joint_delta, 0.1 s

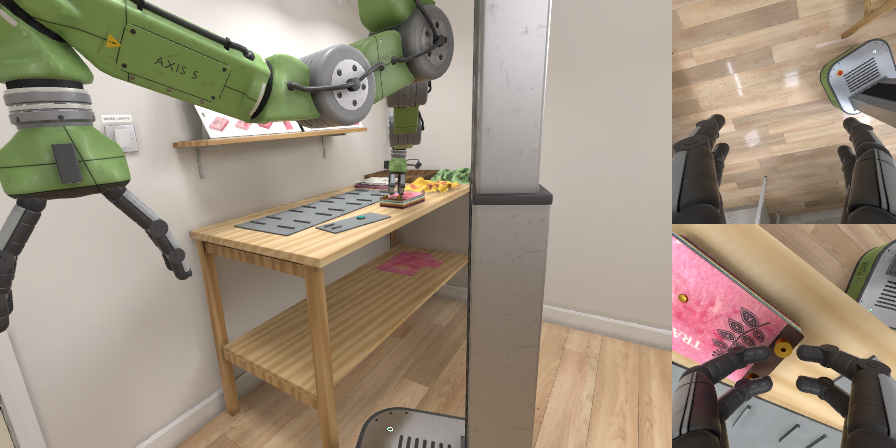R joints 79 14 25 57 46 -118 -142, 197 -666 53, 11 2 -99, -24 97 0, 25, tips 19 -21 131, 18 20 131, -18 20 130, -18 -20 131. L joints 56 -30 88 52 124 142 124, 290 509 195, 0 0 -100, -56 -83 0, 126, tips 18 74 147, 18 -74 147, -18 -74 147, -18 74 147. Torso joints 793. Base. Camera -43 743 324, 32 -91 -25, -95 -31 -7

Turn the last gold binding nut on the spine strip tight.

R499515485493507481370499i500500500m500500500r500500500 B500500500
